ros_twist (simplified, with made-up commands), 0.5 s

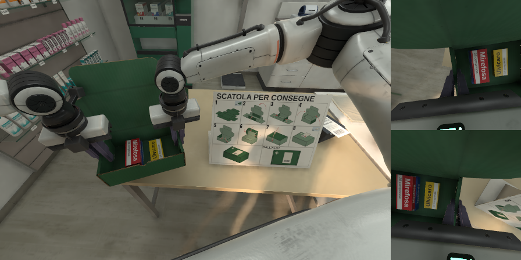R 461 -56 955, 10 0 -99, 1 -100 0, 9. L 460 179 957, 10 0 -99, 1 -100 0, 9. Base. Head -17 48. Camera 148 -23 1358, 64 -19 -75, -29 -96 0

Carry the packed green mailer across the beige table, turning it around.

right_twist: {linear: {x: 0.000, y: 0.000, z: 0.000}, angular: {x: 0.00, y: 0.00, z: 0.00}}
right_gripper: {position: 0.000}
left_twist: {linear: {x: 0.000, y: 0.000, z: 0.000}, angular: {x: 0.00, y: 0.00, z: 0.00}}
left_gripper: {position: 0.000}
cmd_vel: {linear: {x: 0.031, y: 0.000}, angular: {z: 0.000}}
head: {pan: 0.00, tilt: 0.00}
